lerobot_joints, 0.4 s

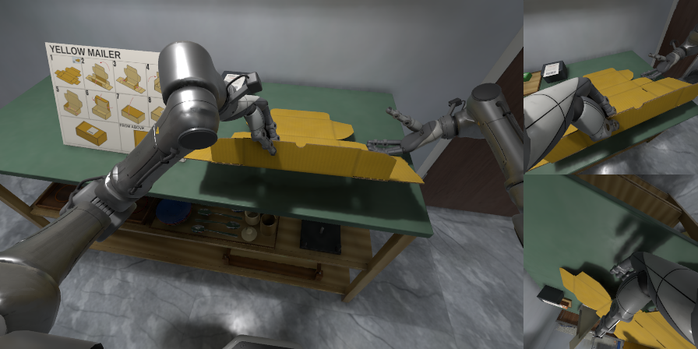R joints 47 42 -18 58 106 -85 114, 759 -273 85, 23 97 10, -11 13 -98, 104, tips 9 -10 133, 25 112 135, 6 113 135, -11 113 132. L joints 43 28 -29 137 48 -104 81, 525 33 196, -17 -47 -87, -98 10 14, 0, tips 17 -38 133, 24 -52 135, 6 -51 134, -12 -50 131. Torso joints 628. Base. Camera 133 8 563, 64 8 -76, 12 -99 0
{"right_j1.pos": 46.5, "right_j2.pos": 41.8, "right_j3.pos": -18.0, "right_j4.pos": 58.1, "right_j5.pos": 105.5, "right_j6.pos": -84.6, "right_j7.pos": 113.6, "right_grip.pos": 100, "right_thumb_x.pos": 8.8, "right_thumb_y.pos": -9.7, "right_thumb_z.pos": 133.1, "right_index_x.pos": 25.0, "right_index_y.pos": 112.3, "right_index_z.pos": 134.9, "right_middle_x.pos": 6.4, "right_middle_y.pos": 113.0, "right_middle_z.pos": 135.2, "right_ring_x.pos": -11.3, "right_ring_y.pos": 113.3, "right_ring_z.pos": 131.7, "left_j1.pos": 42.7, "left_j2.pos": 28.2, "left_j3.pos": -28.6, "left_j4.pos": 137.0, "left_j5.pos": 48.0, "left_j6.pos": -104.4, "left_j7.pos": 80.9, "left_grip.pos": 0, "left_thumb_x.pos": 16.7, "left_thumb_y.pos": -38.4, "left_thumb_z.pos": 132.9, "left_index_x.pos": 23.9, "left_index_y.pos": -51.9, "left_index_z.pos": 134.8, "left_middle_x.pos": 5.9, "left_middle_y.pos": -50.7, "left_middle_z.pos": 134.3, "left_ring_x.pos": -11.7, "left_ring_y.pos": -49.8, "left_ring_z.pos": 130.9, "t1.pos": 628.0, "forward.pos": 0.0, "left.pos": 0.0, "turn_left.pos": 0.0}

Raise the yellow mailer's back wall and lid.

{"right_j1.pos": 46.5, "right_j2.pos": 41.4, "right_j3.pos": -18.3, "right_j4.pos": 59.0, "right_j5.pos": 105.2, "right_j6.pos": -83.9, "right_j7.pos": 114.5, "right_grip.pos": 100, "right_thumb_x.pos": 8.6, "right_thumb_y.pos": -9.4, "right_thumb_z.pos": 133.3, "right_index_x.pos": 25.2, "right_index_y.pos": 112.2, "right_index_z.pos": 134.6, "right_middle_x.pos": 6.5, "right_middle_y.pos": 112.8, "right_middle_z.pos": 135.2, "right_ring_x.pos": -11.3, "right_ring_y.pos": 112.7, "right_ring_z.pos": 131.7, "left_j1.pos": 42.6, "left_j2.pos": 28.2, "left_j3.pos": -28.5, "left_j4.pos": 137.0, "left_j5.pos": 48.1, "left_j6.pos": -104.3, "left_j7.pos": 81.0, "left_grip.pos": 0, "left_thumb_x.pos": 17.7, "left_thumb_y.pos": -71.4, "left_thumb_z.pos": 116.9, "left_index_x.pos": 19.3, "left_index_y.pos": -31.4, "left_index_z.pos": 123.8, "left_middle_x.pos": 5.3, "left_middle_y.pos": -39.8, "left_middle_z.pos": 127.5, "left_ring_x.pos": -10.7, "left_ring_y.pos": -46.8, "left_ring_z.pos": 128.9, "t1.pos": 628.0, "forward.pos": 0.0, "left.pos": 0.0, "turn_left.pos": 0.0}
